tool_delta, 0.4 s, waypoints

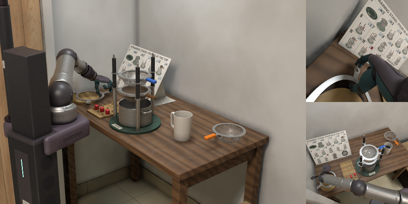R -278 911 2483, 16 98 10, 84 -19 51, 61, tips 15 9 124, 24 86 126, 6 85 125, -10 40 66, -21 39 59. Base. Camera 937, 0 36 93, 100 -1 0

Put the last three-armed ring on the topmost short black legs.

R500500501500500500479t500510501i500489500m500488500r500500500l500500499 B500500500
